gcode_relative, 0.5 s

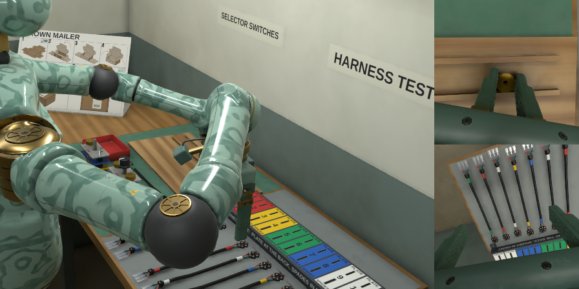R 381 -322 233, 0 0 -100, 0 100 0, 110. L 684 160 27, 37 -9 -93, -23 -97 0, 23. Base. Camera -77 -1044 764, 47 78 -41, 87 -49 6

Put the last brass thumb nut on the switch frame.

T2 G91 G1 X-43.2 Y15.8 Z48.0 A-0.2 B0.4 C15.1 S18.7
